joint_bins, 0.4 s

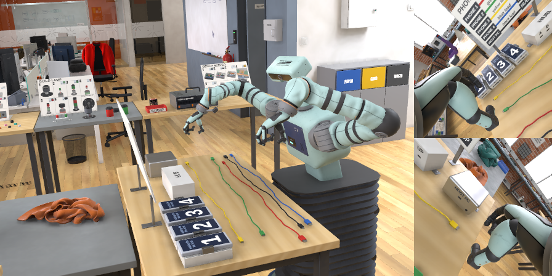R joints 90 103 -65 124 102 -75 71, 500 -329 132, 0 0 -100, 100 0 0, 27, tips 13 11 91, 13 65 91, 5 37 63. L joints 90 121 -45 116 135 -93 56, 421 394 270, 0 0 -100, -100 0 0, 27, tips 13 -11 91, 13 -65 92, 5 -37 63. Torso joints 159. Base. Camera 978 1626 696, -26 -93 -28, -96 28 -5

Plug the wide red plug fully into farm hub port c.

128 128 128 128 127 128 128 56 128 129 128 129 126 128 128 128 128 135 162 57 133 107 197 55 58 128 127 128 128 129 128 128 128 128 129 128 128 128
